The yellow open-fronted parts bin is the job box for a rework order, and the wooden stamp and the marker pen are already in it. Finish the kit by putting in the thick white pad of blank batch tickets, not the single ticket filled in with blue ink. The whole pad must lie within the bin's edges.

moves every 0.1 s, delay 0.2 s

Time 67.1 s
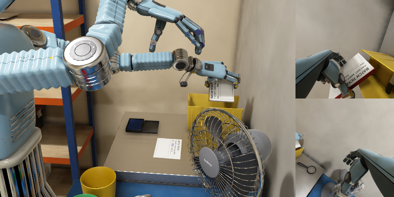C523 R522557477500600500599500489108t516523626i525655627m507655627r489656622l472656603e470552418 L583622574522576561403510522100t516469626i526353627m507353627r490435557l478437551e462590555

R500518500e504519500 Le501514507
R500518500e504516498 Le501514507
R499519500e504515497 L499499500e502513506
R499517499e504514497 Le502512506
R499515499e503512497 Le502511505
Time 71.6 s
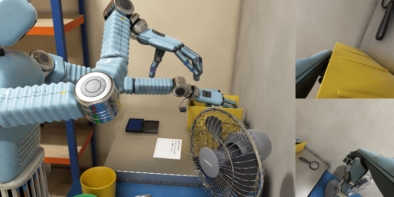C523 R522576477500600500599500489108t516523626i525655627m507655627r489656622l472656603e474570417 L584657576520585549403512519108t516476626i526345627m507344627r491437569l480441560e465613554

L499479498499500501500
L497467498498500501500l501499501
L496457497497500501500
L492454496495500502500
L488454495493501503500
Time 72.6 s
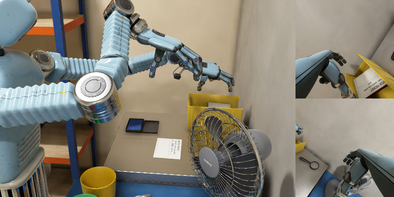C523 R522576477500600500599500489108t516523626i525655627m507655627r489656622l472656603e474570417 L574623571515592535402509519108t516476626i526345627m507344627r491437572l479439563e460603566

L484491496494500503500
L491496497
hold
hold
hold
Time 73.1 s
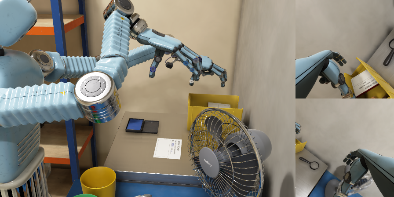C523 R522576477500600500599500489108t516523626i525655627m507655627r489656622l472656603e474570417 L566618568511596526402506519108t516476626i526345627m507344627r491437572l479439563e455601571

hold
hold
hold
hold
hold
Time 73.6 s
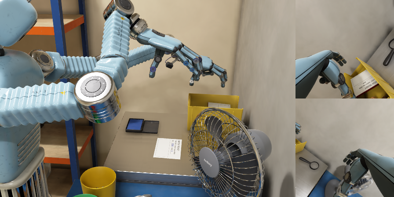C523 R522576477500600500599500489108t516523626i525655627m507655627r489656622l472656603e474570417 L566618568511596526402506519108t516476626i526345627m507344627r491437572l479439563e455601571

hold
hold
hold
hold
hold
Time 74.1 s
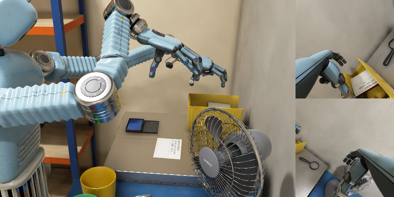C523 R522576477500600500599500489108t516523626i525655627m507655627r489656622l472656603e474570417 L566618568511596526402506519108t516476626i526345627m507344627r491437572l479439563e455601571

done
